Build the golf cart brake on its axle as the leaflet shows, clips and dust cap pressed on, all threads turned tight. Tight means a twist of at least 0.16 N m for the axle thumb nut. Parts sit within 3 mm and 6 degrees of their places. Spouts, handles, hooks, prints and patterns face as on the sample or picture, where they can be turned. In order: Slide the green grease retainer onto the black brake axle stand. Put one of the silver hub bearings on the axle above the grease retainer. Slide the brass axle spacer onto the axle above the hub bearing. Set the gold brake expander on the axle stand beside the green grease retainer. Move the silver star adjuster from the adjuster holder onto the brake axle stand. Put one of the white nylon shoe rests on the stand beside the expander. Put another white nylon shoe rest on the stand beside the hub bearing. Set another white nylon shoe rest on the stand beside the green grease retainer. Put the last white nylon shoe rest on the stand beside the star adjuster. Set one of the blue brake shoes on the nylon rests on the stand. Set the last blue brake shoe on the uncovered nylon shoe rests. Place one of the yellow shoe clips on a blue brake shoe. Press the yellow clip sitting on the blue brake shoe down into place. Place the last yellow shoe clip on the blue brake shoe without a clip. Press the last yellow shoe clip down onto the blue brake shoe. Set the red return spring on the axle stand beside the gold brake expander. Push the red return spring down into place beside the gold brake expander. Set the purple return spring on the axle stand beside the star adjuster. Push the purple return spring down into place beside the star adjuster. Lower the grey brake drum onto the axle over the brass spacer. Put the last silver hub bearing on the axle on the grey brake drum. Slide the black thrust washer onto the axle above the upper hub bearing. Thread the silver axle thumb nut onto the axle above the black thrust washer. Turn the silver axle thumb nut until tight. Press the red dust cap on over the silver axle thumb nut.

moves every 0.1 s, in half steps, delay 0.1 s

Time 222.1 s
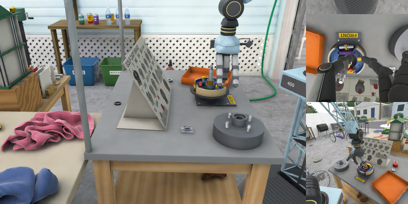C526 R576609518499600501488501401032t500472676i530624657m500527678r470625657e660459522

R502490386498514500500t500487500m500512500
R505494384498512498500t500488500m500511500
R505498382498512498500
R503500384498512500500
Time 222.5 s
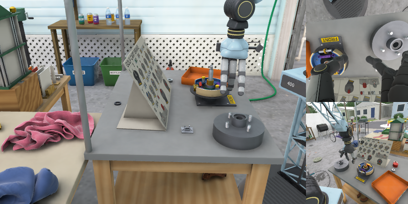C526 R577607494500600501479501402058t500459676i530624657m500540678r470625657e658460518

R502502386498512500500m500502500
R502508386498512500500
R502516390498512500500
R504524408498512500500e449514486
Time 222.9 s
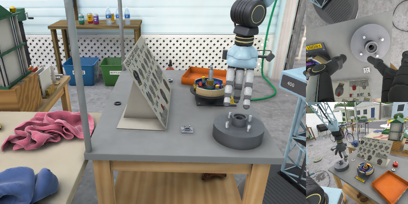C526 R578609470500600501470501405061t500457676i530624657m500541678r470625657e650461514

R503534436498510500500
R499536468
R500532488498502502500
R502522498
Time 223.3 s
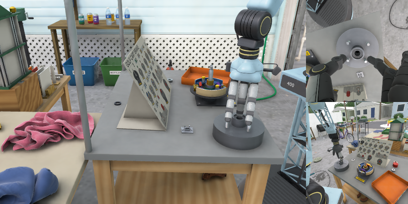C526 R578616461500600501465501406061t500457676i530624657m500541678r470625657e641464512

R500516502
R498510502
hold
R500502500
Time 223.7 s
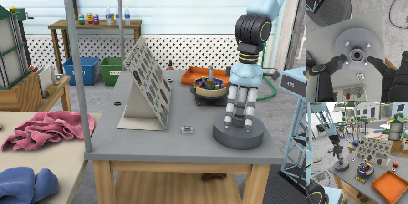C526 R578618461500600500465500406061t500457676i530624657m500541678r470625657e640465512

hold
hold
hold
R502508500
R500518500500500498500
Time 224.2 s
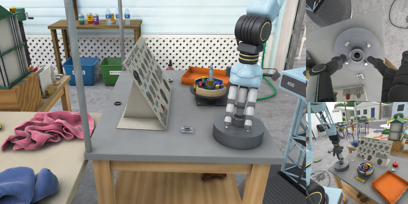C526 R578619461499600500465500406061t500457676i530624657m500541678r470625657e639465511

R500526500
R500528500
R500524500
R500516500
